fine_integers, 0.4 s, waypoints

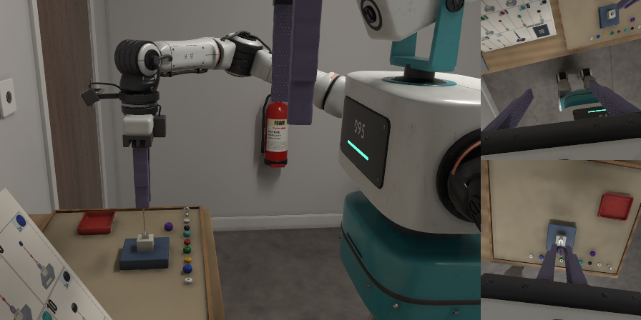R 498 -150 136, 1 0 -100, 7 -100 0, 19. L 278 126 370, 0 0 -100, 0 -100 0, 128. Base. Camera 361 628 453, -5 -95 -29, -100 5 2
49841,-15048,13605,-31389,-1083,-119,1877,27755,12626,37045,31402,-2,-19,12800,0,0,0

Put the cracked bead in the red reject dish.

50064,-15337,19072,-31400,-1104,-94,1588,27751,12632,37043,31401,-3,-15,12800,-19,2,-1
